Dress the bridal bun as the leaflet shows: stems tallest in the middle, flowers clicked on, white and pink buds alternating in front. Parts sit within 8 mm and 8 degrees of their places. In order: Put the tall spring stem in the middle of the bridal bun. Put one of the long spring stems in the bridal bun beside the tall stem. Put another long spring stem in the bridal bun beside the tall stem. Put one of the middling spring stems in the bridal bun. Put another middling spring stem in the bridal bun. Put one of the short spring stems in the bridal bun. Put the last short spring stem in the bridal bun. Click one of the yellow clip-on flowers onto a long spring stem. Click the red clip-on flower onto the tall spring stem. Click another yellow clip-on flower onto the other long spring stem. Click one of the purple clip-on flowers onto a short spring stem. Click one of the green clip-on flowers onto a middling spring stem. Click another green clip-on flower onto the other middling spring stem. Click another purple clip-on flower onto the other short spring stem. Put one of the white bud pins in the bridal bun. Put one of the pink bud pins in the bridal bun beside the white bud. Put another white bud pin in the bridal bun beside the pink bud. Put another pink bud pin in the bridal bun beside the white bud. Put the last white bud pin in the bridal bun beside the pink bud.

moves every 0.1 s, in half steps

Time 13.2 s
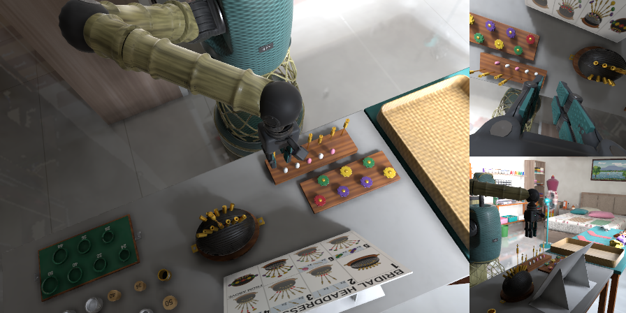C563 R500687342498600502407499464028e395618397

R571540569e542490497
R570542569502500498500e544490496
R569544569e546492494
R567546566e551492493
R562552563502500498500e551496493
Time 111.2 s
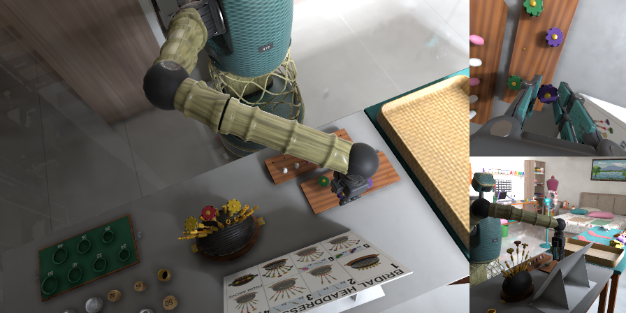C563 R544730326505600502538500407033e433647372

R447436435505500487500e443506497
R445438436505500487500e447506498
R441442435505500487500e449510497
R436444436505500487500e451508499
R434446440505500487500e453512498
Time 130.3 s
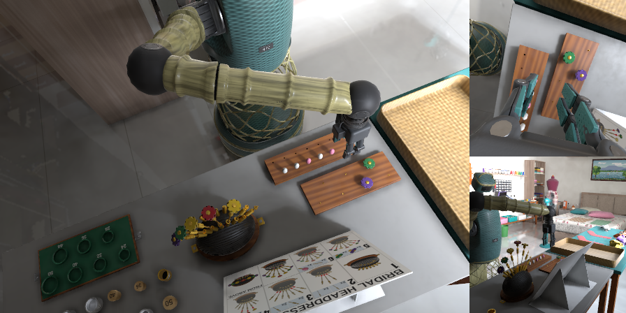C563 R552716361506600503536500407048e428637377

R594558492497500505500e611526490
R591562488496500507500e610530494
R583562488496500507500e603534497
R557558492e570530497
R530548493e538524496
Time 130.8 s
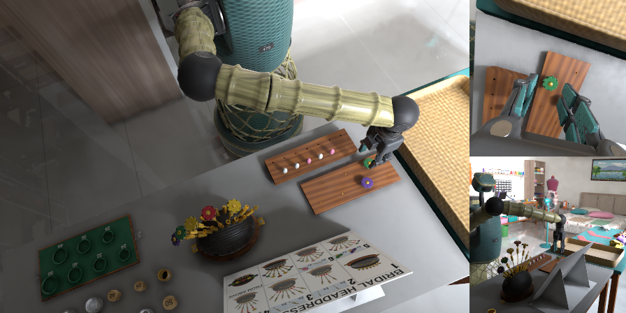C563 R572732358500600501536501407048e455645375

R510526494498500500500e513514497
Re502504498
hold
R500500500
hold
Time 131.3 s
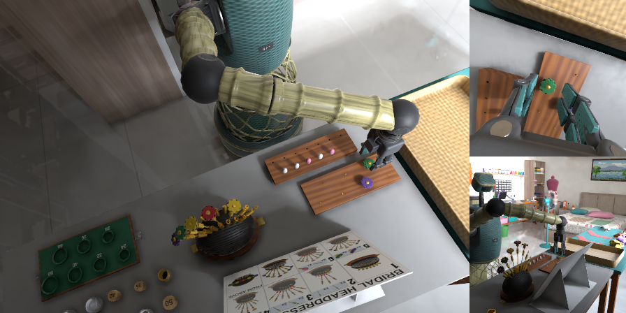C563 R572734358500600500536500407048e457647375

hold
R500520498
R501540496500498500500
R500546498500496500500
R500538500e502522490
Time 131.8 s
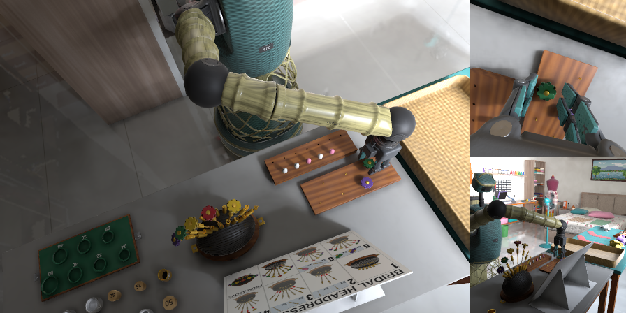C563 R573742357500600500538500407048e458649374

R500522500
hold
hold
R500498502500500500460
R500500500500500500460
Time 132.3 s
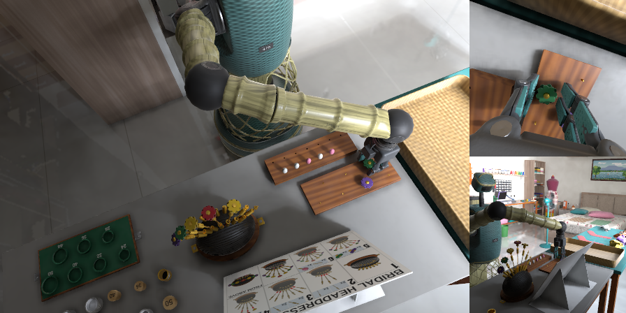C563 R573744357500600500538500407036e459651373

R500500500500500500460
R500500500500500500490
R500500500500500500490
R500500500500500500490
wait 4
R500476500
R494448499500500502500
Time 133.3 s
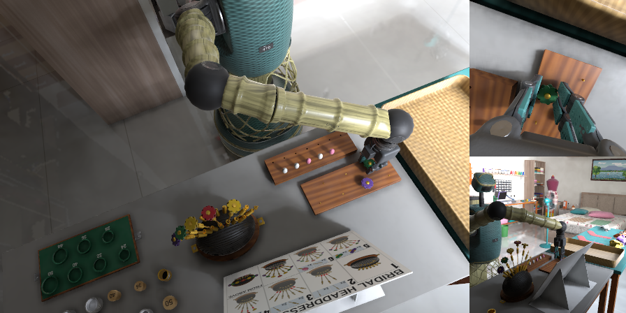C563 R573743357500600501538500407033e458651373

R476428488497500505500e481464512
R456422478496500509500e470460514
R437426469495500513500e462458514
R426428465495500515500e458458515
R422432462495500515500e458460515
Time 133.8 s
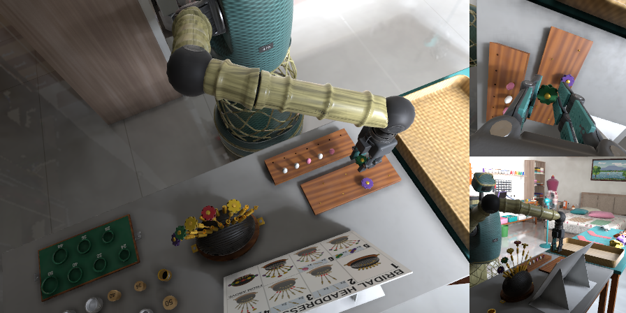C563 R560723351492600496538500407033e449640377

R419438459494500517500e458464515
R417442459494500517500e458468515
R415444458494502517500e455468517
R413448458494500517500e456472515
R412448455492500517500e456474515
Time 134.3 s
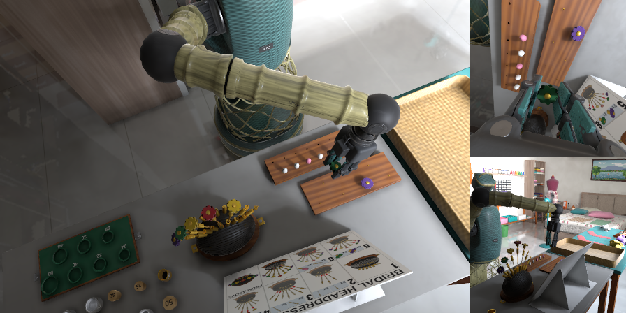C563 R537707339478597491538500407033e437631381

R411450457492500517500e456476515
R409452457494500517500e458476515
R410454455495500515500e460478515
R410456455494502517500e458482515
R408460455492502517500e460484515
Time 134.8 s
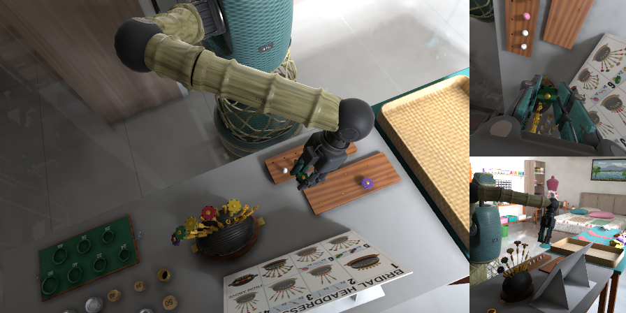C563 R512694327465592486537500407033e424625385

R408464455492500517500e458486515
R409470457495500515500e462486516
R413480458495500513500e475470527
R432498466496500509500e483474523
R457512480497500505500e484494507
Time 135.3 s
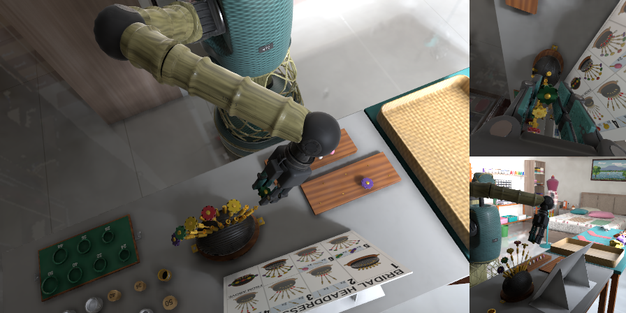C563 R489688316454587482537500407033e415620390

R480514489
hold
hold
hold
R485512495
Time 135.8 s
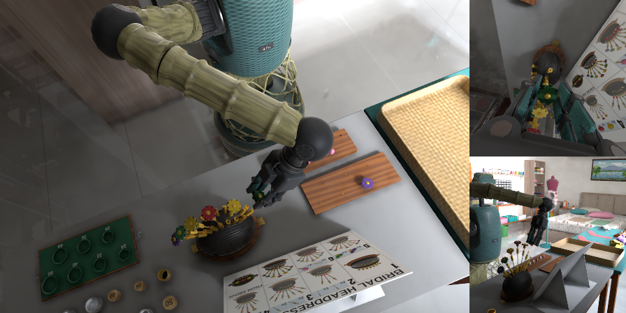C563 R487690315453586481537500407033e413620390

R472522488498500502500
R474522488
R483518494
R488518497
R491518496
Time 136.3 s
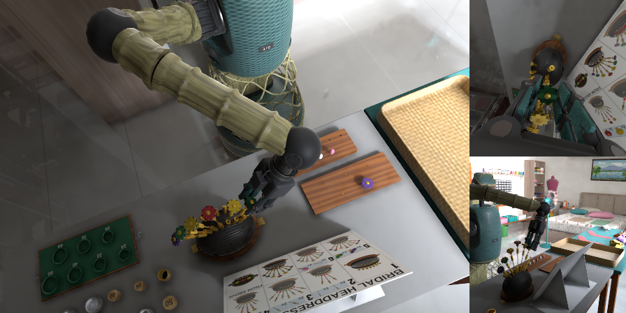C563 R481696313453586480537499407033e410622389

R491518496e492512492
R493516496
hold
R493512496
hold
hold
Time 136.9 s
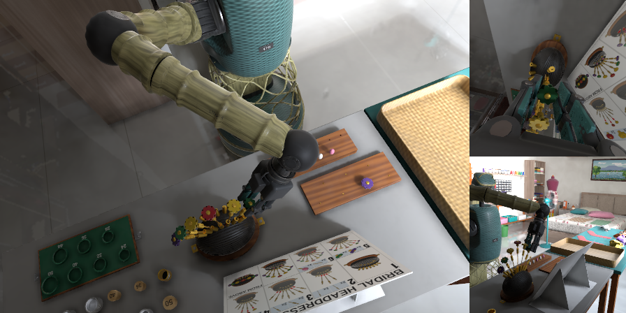C563 R480697312453586480537499407033e409623389

R502498498
R510482502
R519470508
R526464514
R530474513e518492502
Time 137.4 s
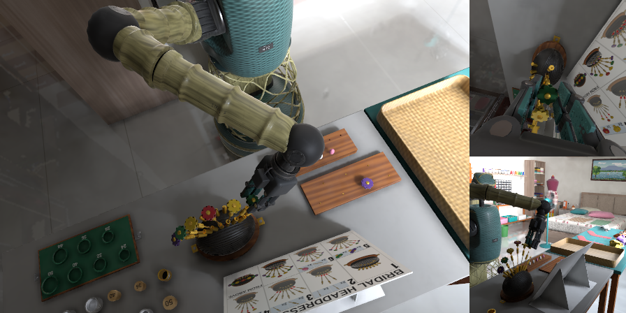C563 R483692314453586480537499407033e411621390

R528486510e519496498
R519494506
hold
hold
hold
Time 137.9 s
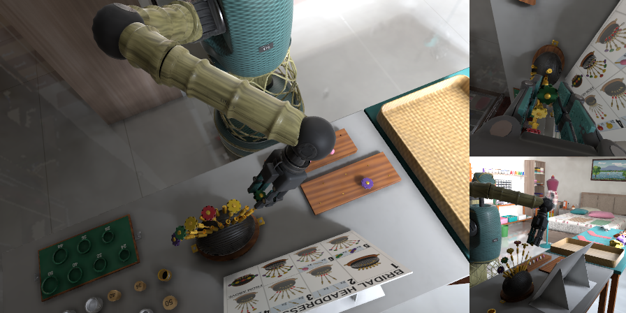C563 R487690315453586480537499407033e414620390

R483508492
R469516485502500498500
R467520484
R478520489
R489518495e489512493
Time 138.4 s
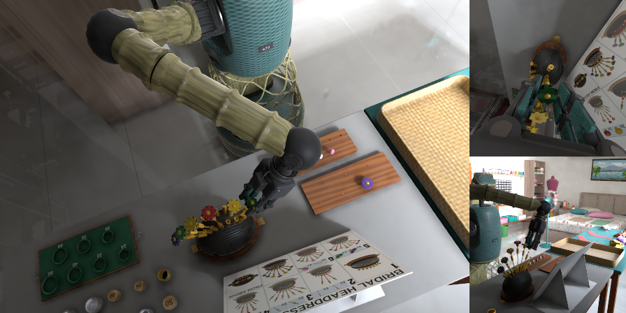C563 R481695312453586481537500407033e410622389

R492516498
R488518497
R490518498
R494514499
hold
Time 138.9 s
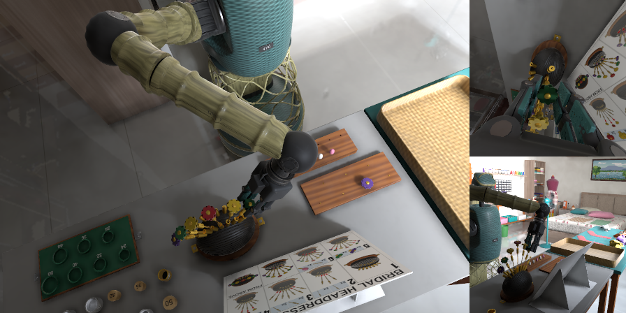C563 R480697312453586481537499407033e408623388

hold
hold
R497506497
R500500498500500500511
hold
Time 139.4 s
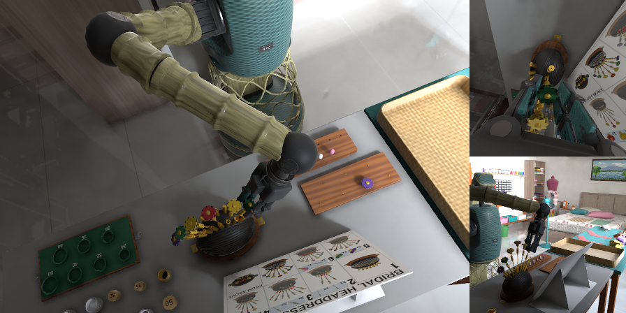C563 R480697312453587481537500407038e409623388

R500500500
hold
R503494503
R513480505
R526464510500500500504e516490504
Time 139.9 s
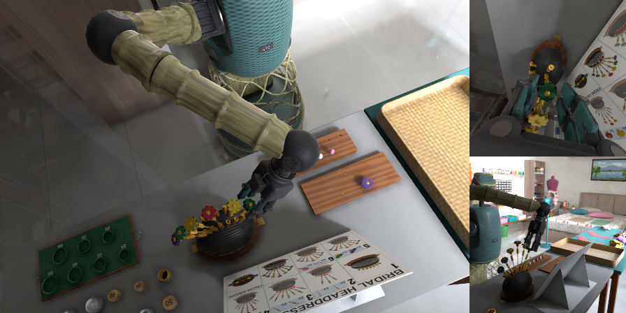C563 R481695312453586481537500407044e409622389

R549468519503500497500e527494500
R568484524504500493500e538496496
R584502527505500489500e545502492
R591516531505500485500e546508488
R593528531505500485500e546514486
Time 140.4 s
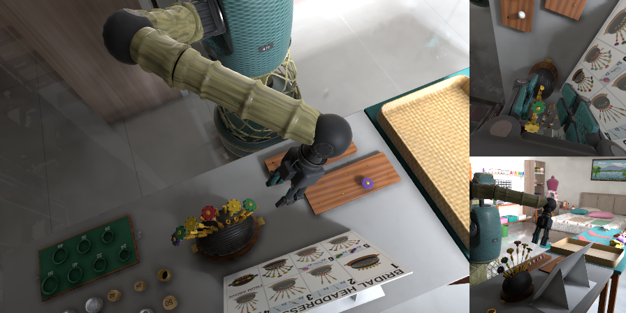C563 R502694319462591485537500407048e420622388

R593534531505500485500e545518483
R591536531507500485500e545520481
R590538528506500483500e543522481
R590542528506500483500e543524483
R590546528506500483500e543528483
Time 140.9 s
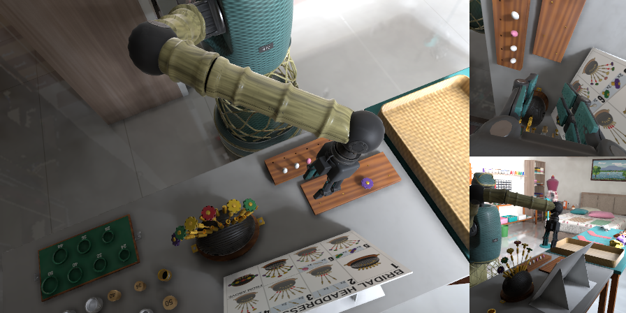C563 R524703326473596489537500407048e432627383

R589548530505500485500e545530481
R588548528505500485500
R588550528506500483500
R586550528506500483500e541534483
R584554527506500483500e541540481
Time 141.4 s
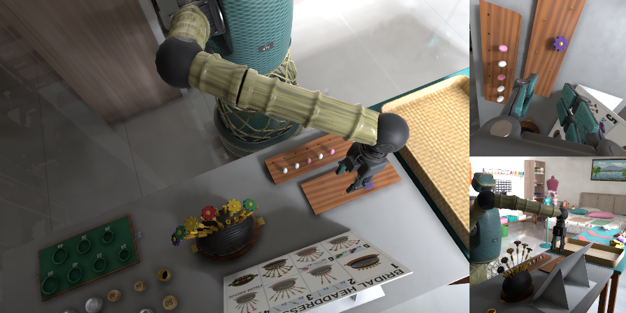C563 R551717335488599496537500407048e446635379

R581558524506500483500e539542482
R578560526506500483500e538542484
R568560524505500485500e536540486
R547556517e525534487
R525544508501500494500
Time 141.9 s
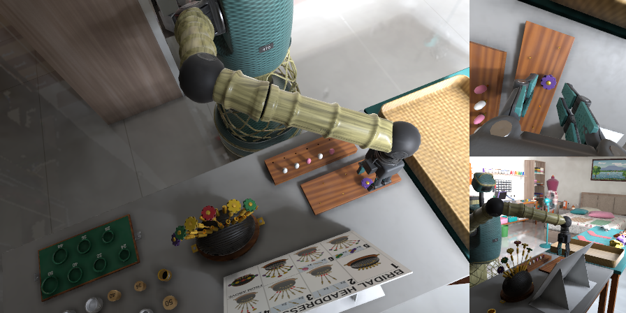C563 R568733341499600500536501407048e456646375

R510524502
hold
R500500500
hold
R500504500
R500520500
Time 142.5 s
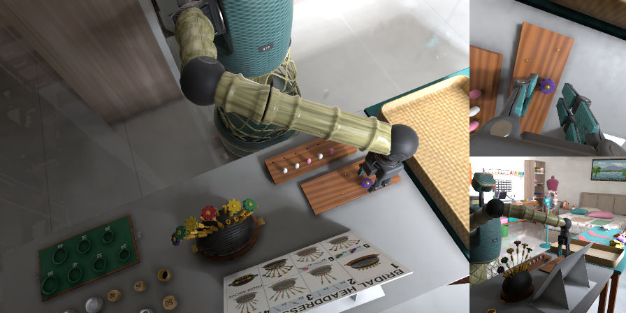C563 R568735340500600500537500407048e457648374

R500538500500498500500
R500544498
R500538498
R500520500498500500500
R500506502
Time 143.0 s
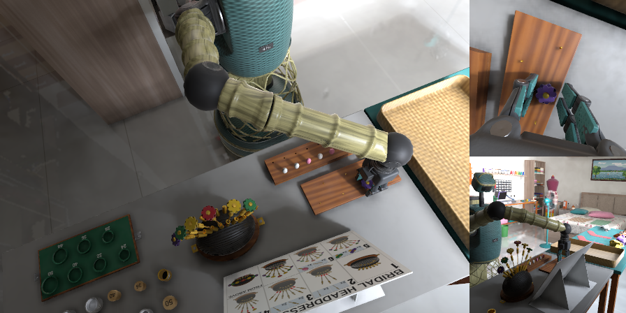C563 R568744340500600500537500407048e458651373

hold
R500500500500500500460
R500500500500500500460
R500500500500500500460
R500500500500500500490
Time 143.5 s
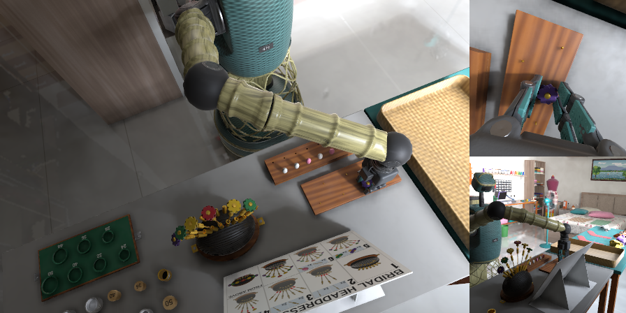C563 R568744340500600500537500407033e458651373

R500500500500500500490
R500498500500500500490
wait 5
R500476502e496494501
R494450501500500502500e490482506
R473432494496500509500e488464516
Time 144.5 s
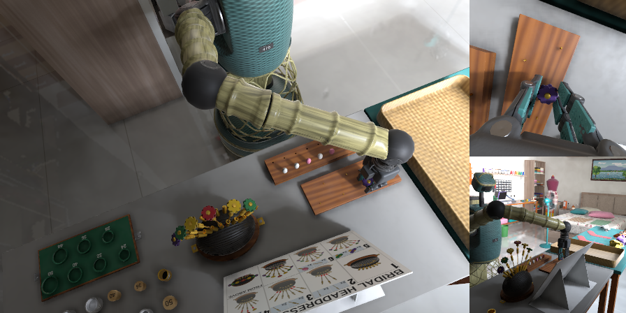C563 R568739340500600500537500407033e457649373

R448428484492500519500e487452522
R429432480490500524500e482446525
R415436477489500528500e480448524
R410442473489500530500e480452524
R408446471489500530500e480454524
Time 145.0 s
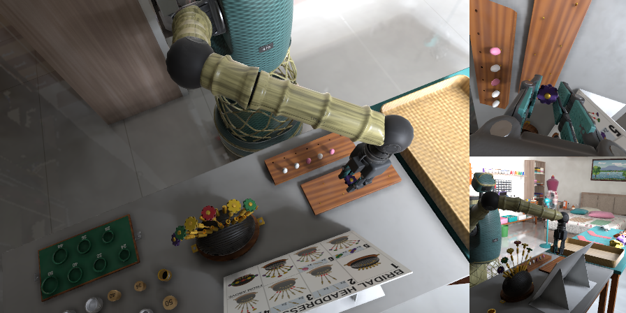C563 R548721335479597491538499407033e451636379

R406448473489502530500e478458524
R404450472489502530500e476460523
R402454470489500530500e476462523
R402456470489500530500e476464523
R402460472489500530500e474468523
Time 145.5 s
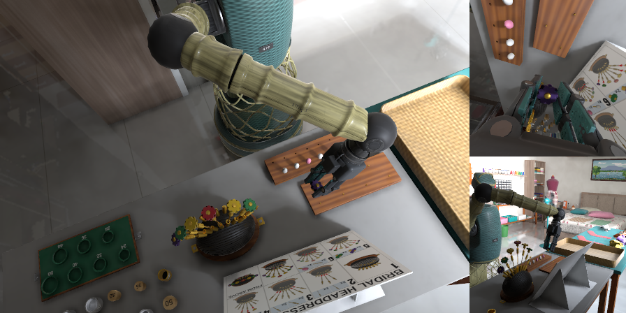C563 R522708327454587481538500407033e443625386

R400464471487502530500e475470521
R400468469488502528500e473474519
R404476470490500526500e474478515
R425494477494500519500e476490507
R451508483
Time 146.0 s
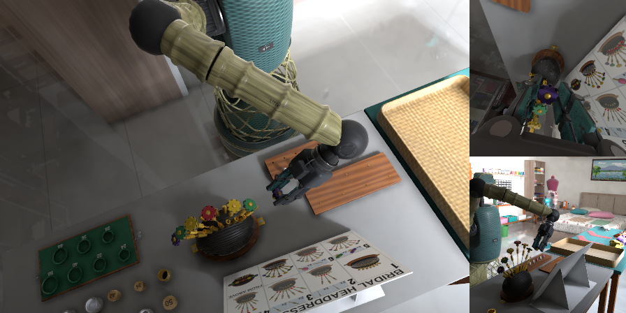C563 R497701319436573474538500407033e435619390

R476510490
R492504498500500502500
hold
hold
R481506492498500502500
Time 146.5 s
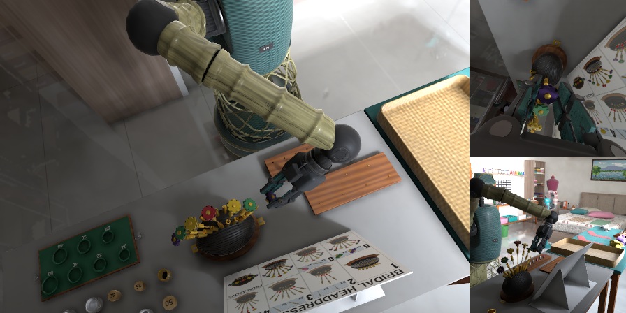C563 R494703318435571474538500407033e434619390

R467514484
R468516487498500502500
R477516491
R485514495e487508493
R487514495e488510491
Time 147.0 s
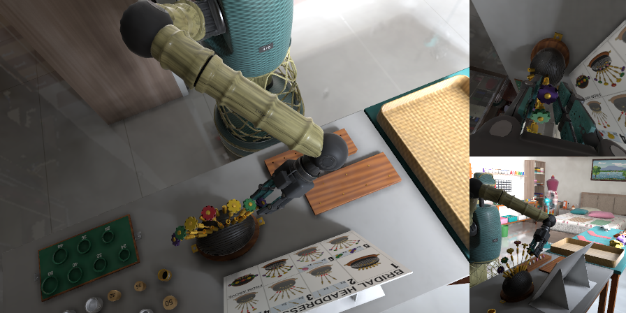C563 R487707315434570472538499407033e430620389

R485514495e489508493
R487512495
R489512495
hold
hold
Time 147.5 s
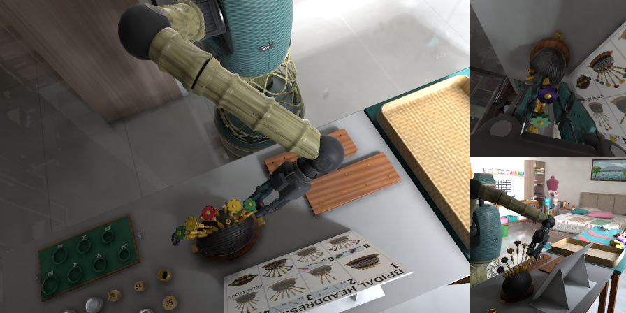C563 R486708315434570472538499407033e429621388

R489510495
R489510495
R497506497
R500502498500500500511
R500500500
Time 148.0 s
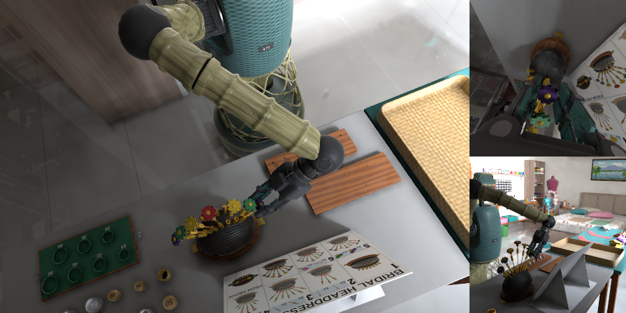C563 R486708315434570472537499407033e429621388

hold
hold
R506496501
R519482508500502500500
R531468515498506498486
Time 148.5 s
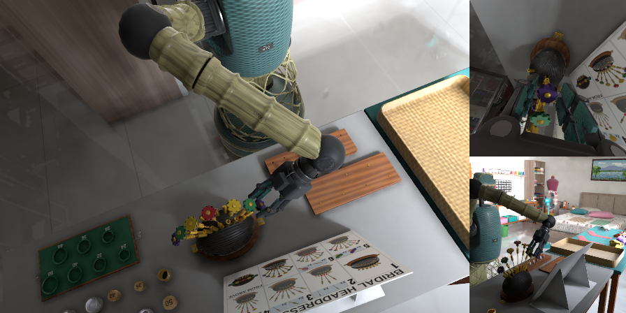C563 R487707315434570473537499407044e430620389

R536466522496514491500e515494505
R533478526495524487500e510498502
R523490524493530484500e506500499
R523496526494532482500
R520502529494532482500
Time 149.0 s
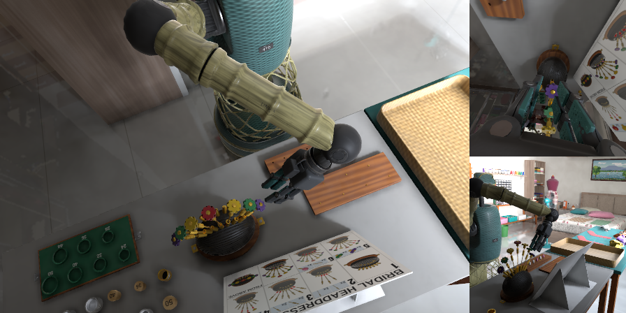C563 R496701322438577483515490402030e433619390

R516506528494532482500
R515510526494532482500
R514512528494532482500e484502496
R514514528494532482500e480504498
R512516527494532482500e480502500
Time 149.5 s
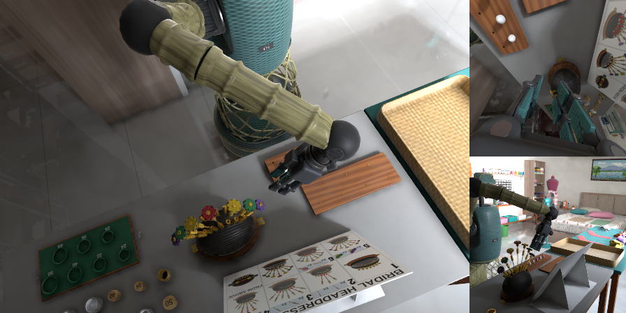C563 R500704329448585495483484403030e430619390

R510516527494530482500e477500501
R510516527494530482500e475498501
R509518525494532482500e473498502
R509520525494532482500e473500502
R507522524494532482500e469500503
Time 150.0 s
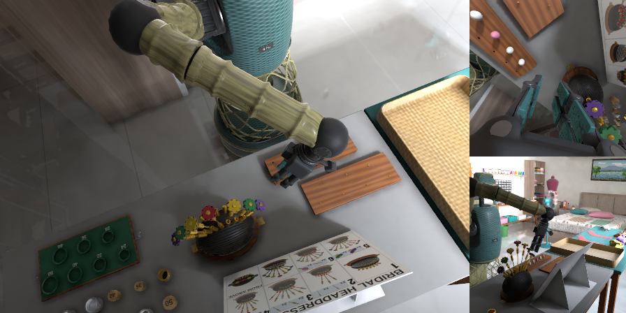C563 R502709336461592502455483412030e424618391

R507522524492532482500e469498503
R507522524492532482500
R505522522494530482500
R505522522494530482500
R506524520494532482500
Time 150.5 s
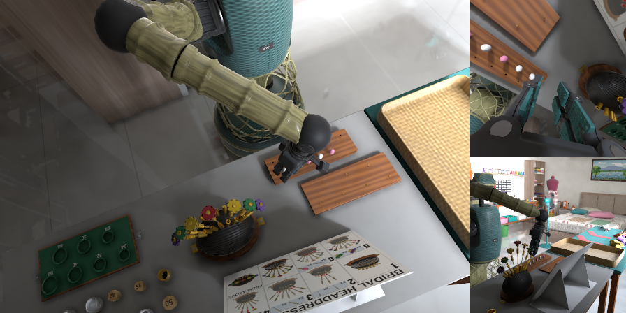C563 R504716342479598504427487433030e416617392

R506524520494532482500e466502507
R504526519494530482500e464502506
R504528519492530482500e468498507
R504528517494530482500
R503534513495522487500
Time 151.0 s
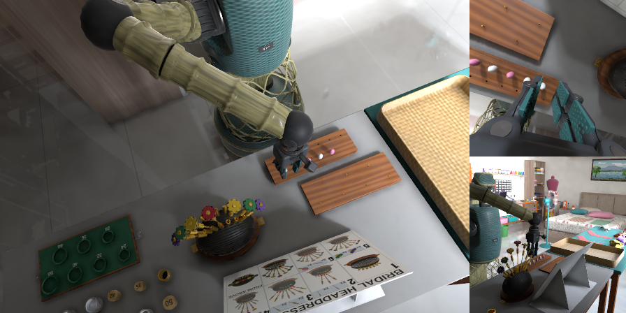C563 R505723348496600501409497458030e408617394

R502540509497512493500
R501526504498504498500
R500508502500502498500
hold
R500498500500500500500
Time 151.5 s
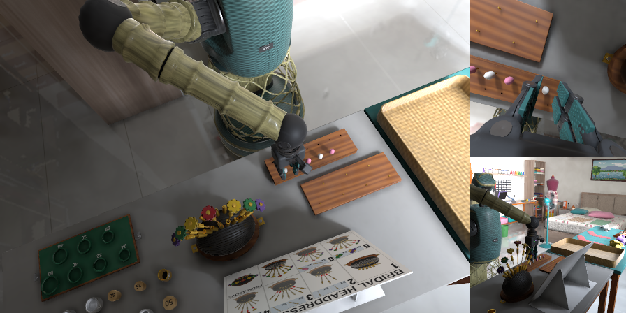C563 R505729349500600500407500464030e407617394

R502504500
R502524502
R498544502e508518483
R498550500e508520481
R500542500e509516486
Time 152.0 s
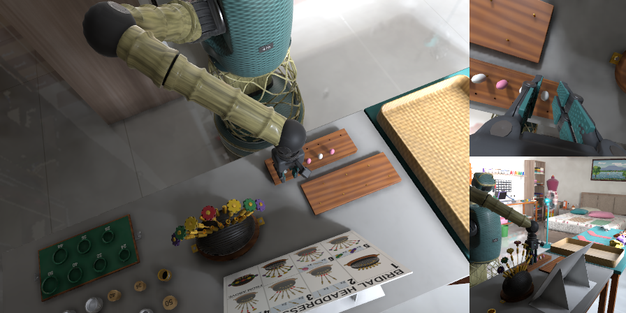C563 R505737349500600500407500463030e409620391

R502522502
R502506502
hold
R500500500500500500470
hold
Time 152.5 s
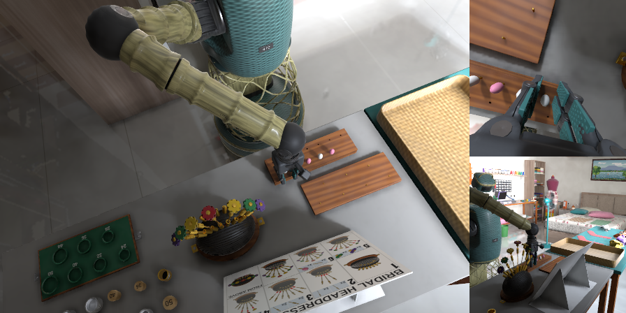C563 R505739349500600500407500463030e410621390

hold
hold
hold
hold
R500476500
R500450500
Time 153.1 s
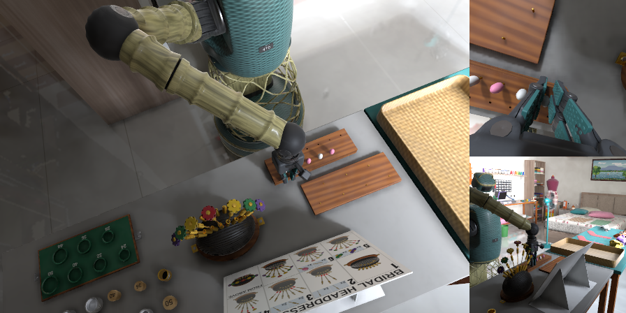C563 R505739349500600500407500463014e410620391

R494434499499502496500e468482522
R482432496498502491500e445488525
R456436484494504482500e407498530
R432442474492508474500e373514535
R419454467492508470500e359530536
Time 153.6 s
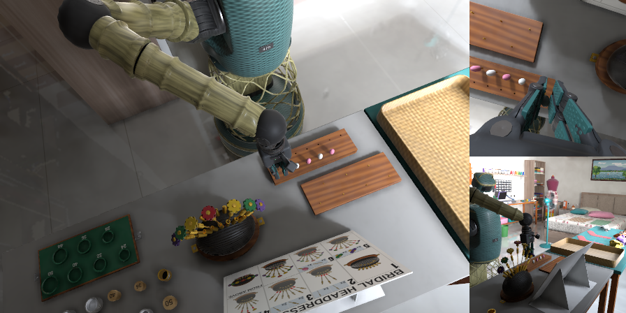C563 R499722346510599496406508466014e390618399

R412468464490508471500e358546538
R410478463490508471500e362558539
R409482465490508471500e366570541
R408486463490508471500e369582542
R408492461490510471500e375594544
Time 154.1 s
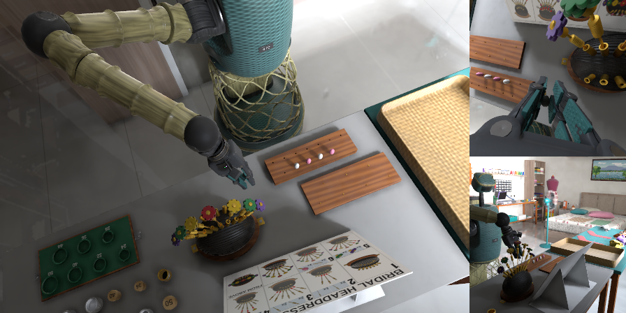C563 R475714337537592486410532471014e352636410

R406494460490510471500
R408496461490508471500
R408498461490508471500
R411502459490508471500e414636544
R411506459490508471500e424646544
